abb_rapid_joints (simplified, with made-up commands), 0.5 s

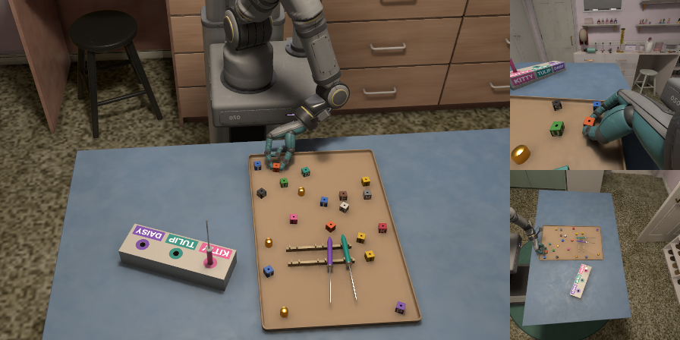R joints -18 28 24 136 108 -71 43, 370 45 856, 68 -19 -71, -26 -96 0, 4, tips 13 28 104, 13 51 105, 5 37 60. Torso joints 515. Base. Camera 1356 -87 1852, -70 6 -71, 8 100 0
MoveAbsJ [-18.3,27.8,23.9,136.2,107.6,-70.9,42.7], v10, fine, tool0;
g_MoveTo 3.5;
Set_thumb [12.8,27.7,104.2];
Set_index [13.1,50.7,104.9];
Set_middle [5.1,37.0,59.8];
Set_torso [515.4];
Set_base [0.0,0.0,0.0];

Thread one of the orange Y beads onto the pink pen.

MoveAbsJ [-13.7,17.4,24.0,135.2,111.0,-70.3,29.8], v100, fine, tool0;
g_MoveTo 0.0;
Set_thumb [13.8,41.7,99.4];
Set_index [15.0,38.0,100.1];
Set_middle [5.1,37.0,55.8];
